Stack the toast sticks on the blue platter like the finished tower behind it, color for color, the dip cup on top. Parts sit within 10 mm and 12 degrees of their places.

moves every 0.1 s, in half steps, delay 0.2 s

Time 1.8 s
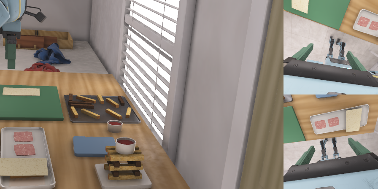C516 R409585574500600500533500406110e408550499 L362579636499600500532500405110e325550699

hold
B504500498
B515500492
B530500485
B543500479
B552500474
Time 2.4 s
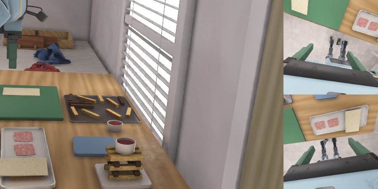C516 R414584573500600500531500405110e412550499 L369578637500600500530500405110e334550700

B558500471
B559500470
B555499472
B548499475
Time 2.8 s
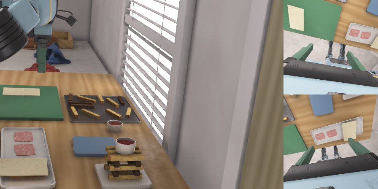C516 R438585572500600500523500403110e429550497 L399579639499600500522500402110e368550705

B537500481
B523500488
B509500495
hold
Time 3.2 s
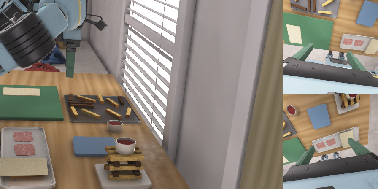C516 R455585569499600500517500401110e441550495 L420579638499600500516500401110e393550706

hold
hold
hold
hold
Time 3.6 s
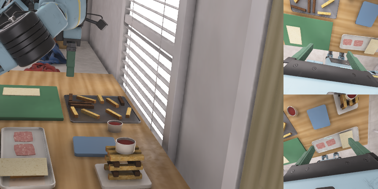C516 R454585568500600500517500401110e440550495 L419579638499600500516500401110e393550705

hold
hold
R503500488 L507512514500502500460
R510500470 L519528534501506498460
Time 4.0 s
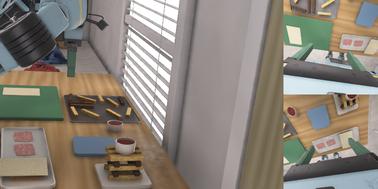C516 R454585568500600500517500401110e441550495 L419579638499600500516500401110e393550706

R516500446 L532548561500514500460
R521500423 L544564583500520500460
R525502411e477524433 L550574595500526500460
R525502407e472522434 L549576597500530500473
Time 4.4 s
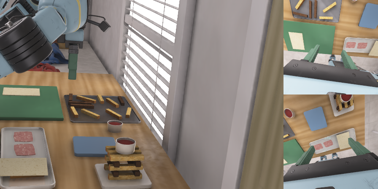C516 R458585557500600500517500401110e439554486 L426589650500600500506500400057e391561714

R527500403e471526438 L551576598501532498500
R526500405e472528444 L551576598501532498500
R526500409e473528449 L553576599500532500500
R523500417500502500500e475524458 L553576599501532498500
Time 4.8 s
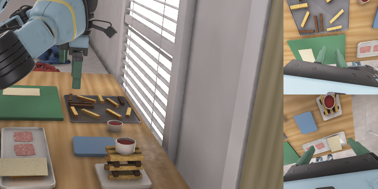C516 R464585536500600501517501401110e432560472 L437605672500600499483499402030e384576722

R517502437 L552578600501532498500
R511500462 L553578599501530498500
R505500484497500501500 L550578595501526498500
R502500497 L545578584501522498500e503520502
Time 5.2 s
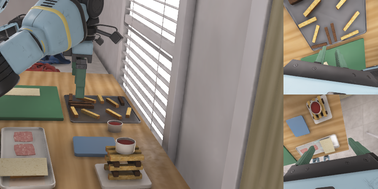C516 R468585522500600501516501401110e428564464 L448622693500600499460499408030e380585725

L531568556501514498500e503512502
L515548524
L507524507
hold
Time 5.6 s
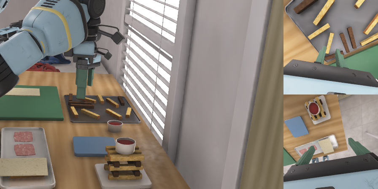C516 R468585522500600500516500401110e428564465 L455637706500600500450499413030e380589725

hold
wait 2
L496524502502502501500
L495548504
L497548505
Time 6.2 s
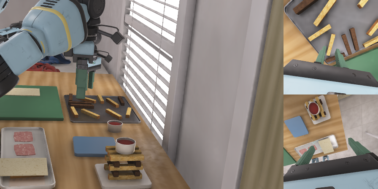C516 R468585522500600500516500401110e428564465 L455638706501600500450500413030e380590725

L499532502
L500524500
L500522500500500500482
L500514500
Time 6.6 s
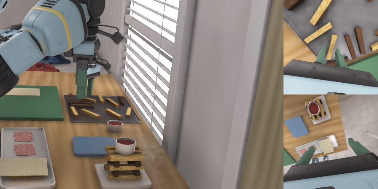C516 R468585522500600500516500401110e428564465 L454647707500600500450500414030e379592726

hold
hold
hold
hold
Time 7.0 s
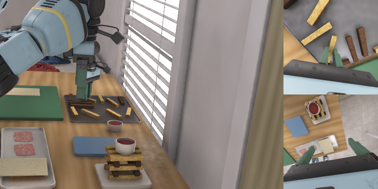C516 R468585522500600500516500401110e428564465 L454650707500600500450500414014e379593726

L501482498
L503464492497502501500
L511450462498508499500
L517448425500514500500e538478486
L526464398500518500500e557476478
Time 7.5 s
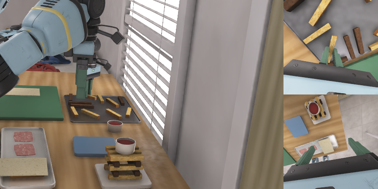C516 R468585522500600500516500401110e428564465 L455643703500600499447500415014e381591725

L530484384500522500500e567484470
L531496379500524500500e573490464
L530496377500526500500
L529496378500528500500
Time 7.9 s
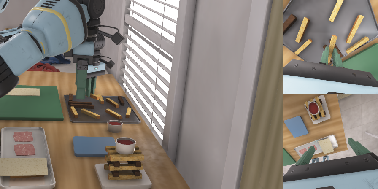C516 R468585522500600500516500401110e428564465 L460638682500600500436500423014e391588721

L531496379500528500500
L530498377499530502500e576488435
L529498378500530500500
L531496379498530499500
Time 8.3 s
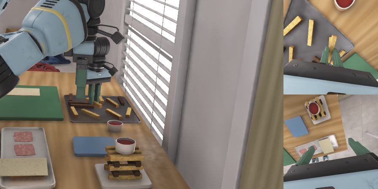C516 R468585522500600500516500401110e428564465 L467637655499600500421500438014e408586710

L529498378498530499500
L531496379500528500500e562496404
L530496377500526500500e554490399
L529496378498524499500e547494395
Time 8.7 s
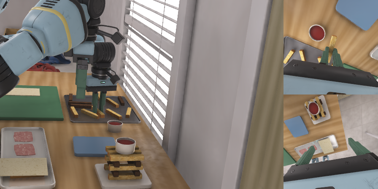C516 R468585522500600500516500401110e428564465 L474637625499600500408499460014e427585686

L531498379498524499500e539496389
L528508384500522500500
L527510393498518499500
L516524432
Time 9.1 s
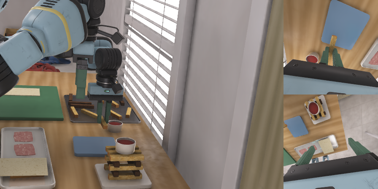C516 R468585522500600500516500401110e428563464 L480636598499600500403499477014e436584661

L510528470501502498500
L504520493
L501508498
L502500501498500499500
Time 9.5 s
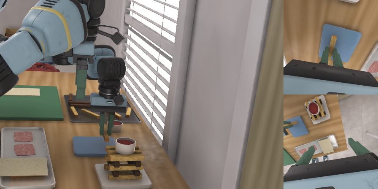C516 R468585522500600500516500401110e428564464 L482641588499600500402499482014e438587651

hold
hold
hold
L499512502
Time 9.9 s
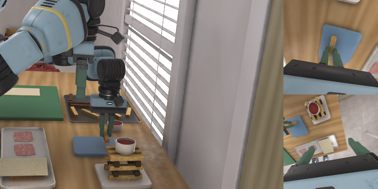C516 R468585522500600500516500401110e428564464 L483641588500600500402500482014e438587652

L499524502
L501526503
L500522500
L500516500
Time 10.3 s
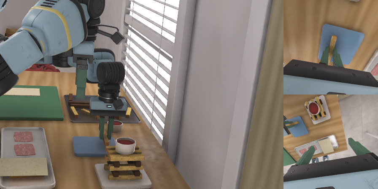C516 R468585522500600500516500401110e428564464 L483645589500600500402500482014e438589652

L500510500501502498513
hold
L500502500500500500500
hold
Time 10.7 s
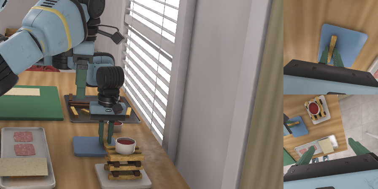C516 R468585522500600500516500401110e428564464 L483648589500600500402500483027e438591652

hold
hold
L500480500
L497462505502500501503e498472503
L482450536500498500500
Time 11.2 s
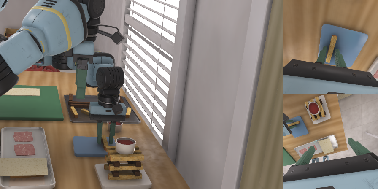C516 R468585522500600500516500401110e428564464 L483647589500600500402500482027e438590652

L463450571500496500500
L453466601500494500500
L449488612500494500500e464488617
L444500616499494502500
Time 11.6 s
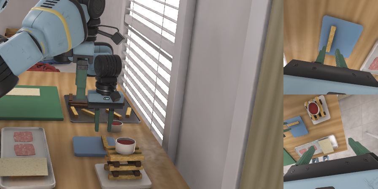C516 R468585522500600500516500401110e428564465 L477637599500600500402500480030e435584668

L444500616499492502500
L442504618502492501500
L442502618502492501500e425500604
L442502618
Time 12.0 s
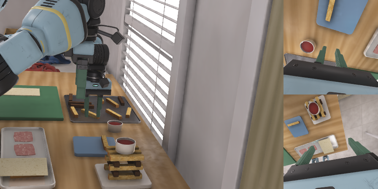C516 R468585522500600500516500401110e428564464 L466636624500600500403500475030e423585693

L444502616501494503500
L446506613500494500500
L451514602500494500500
L468524567
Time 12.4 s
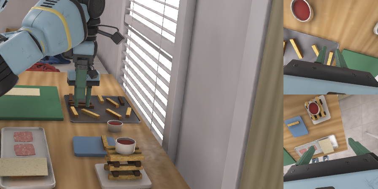C516 R468585522500600500516500401110e428564464 L455637647500600500404500471030e409585709

L485530531
L496520509
L499508502502500501500
hold
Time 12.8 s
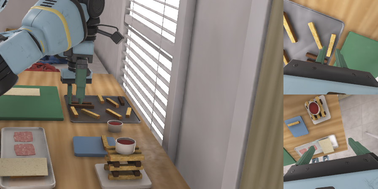C516 R468585522500600500516500401110e428564464 L447642662500600500405500469030e395590719

hold
hold
L501518498e499498502
L500536500500502500500
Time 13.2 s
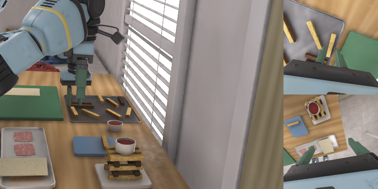C516 R468585522500600500516500401110e428564464 L447642662500600500405500469030e395590719

L500536500
L500526500498502499482
L500514500
L500504500500500500500
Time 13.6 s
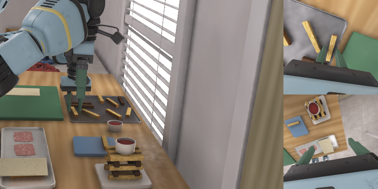C516 R468585522500600500516500401110e428564465 L447649662500600500405500470030e395592719

hold
hold
hold
L500482500
L502464494
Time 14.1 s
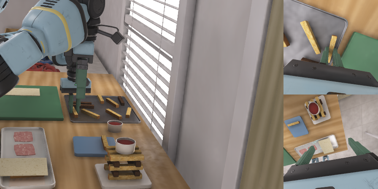C516 R468585522500600500516500401110e428564465 L447650662500600500405500470014e395592719

L510450463
L521446428500502500500
L527464400502504501500e581472441
L532482385500506500500e589478426
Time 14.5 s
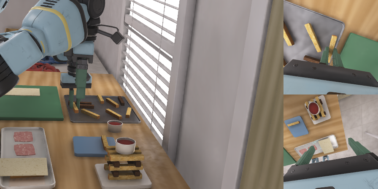C516 R468585522500600500516500401110e428564465 L449641657500600500405500470014e401588715

L534492379500506500500e588488416
L535494377500506500500e583488406
L534496379500506500500e574490400
L534496379498508499500e565492397
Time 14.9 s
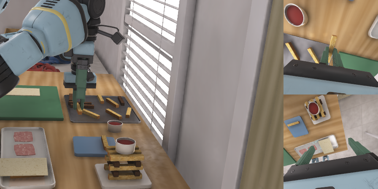C516 R468585522500600500516500401110e428564465 L455637632499600501403500474014e420584696

L533498380498508499500
L534492381498506499500
L532502385500504500500
L529510397498504499500e527502400
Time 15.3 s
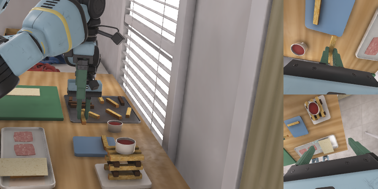C516 R468585522500600500516500401110e428564465 L462636608500600500402500479014e431583679

L520522432
L510528470
L504520493
R499500502
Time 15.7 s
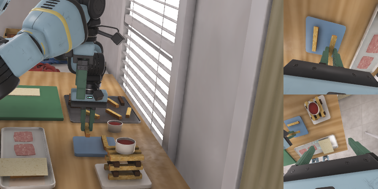C516 R468585522500600500516500401110e428565465 L468639586499600500402500482014e437585657

hold
hold
hold
hold
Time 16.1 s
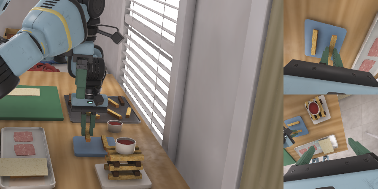C516 R468585522500600500516500401110e428565465 L468641586500600500402500482014e437586657

L498512499
L498524499
L497528501
L499524502
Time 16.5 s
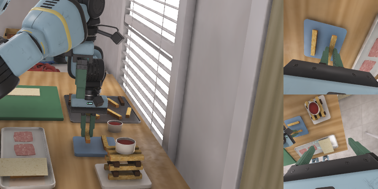C516 R468585522500600500516500401110e428565465 L468643586500600500402500481014e437586657

L500516500
L500508500502500501513
L500504500
hold
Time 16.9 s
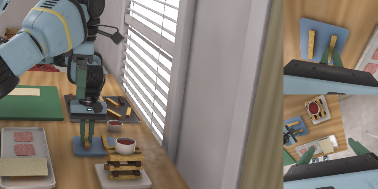C516 R468585522500600500516500401110e428565465 L468647586500600500402500482014e438589657

hold
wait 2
L500480500498502499500
L498462506498502499503
L489450538
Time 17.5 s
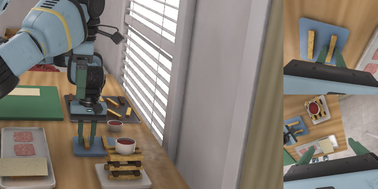C516 R468585522500600500516500401110e428565465 L467647586499600500402500482027e437589657

L480450575e480468575
L475468605e468478604
L470490619500502500500e458494616
L469500625e449502615
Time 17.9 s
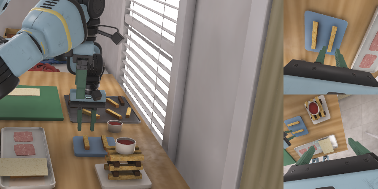C516 R468585522500600500516500401110e428565465 L465638594500600500402500482030e435584666

L469498625e440504611
L467502624502502501500e431506606
L468502622e425508597
L469500625500502500500e418512590
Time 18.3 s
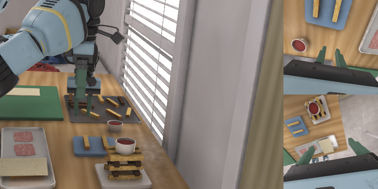C516 R468585522500600500516500401110e428564465 L459636621501600499401501483030e424584691

L469500625500502500500e412510581
L468500622502502501500e408508571
L468500622502502501500e404510564
L467504624e402514555
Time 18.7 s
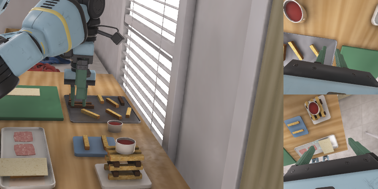C516 R468585522500600500516500401110e428564465 L451636652501600499401501485030e401586715

L469502625500502500500e401512545
L469500625
L468500622502502501500
L469506618
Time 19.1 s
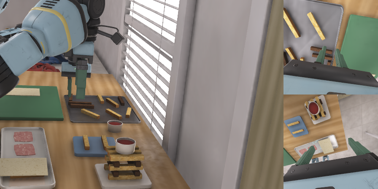C516 R468585522500600500516500401110e428564465 L445637679501600499401501487030e379589726

L473514607
L483524570
L493528533
L499518509
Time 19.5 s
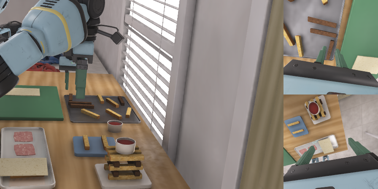C516 R468585522500600500516500401110e428564465 L439638701500600499401500487030e367592729

L500506500
hold
hold
hold
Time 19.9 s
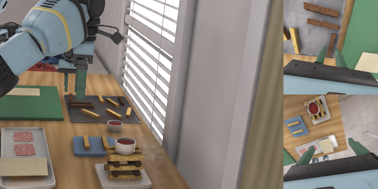C516 R468585522500600500516500401110e428564465 L438642705500600500401500487030e364593729

L502520501
L502538501
L500536500
L500526500500502500482
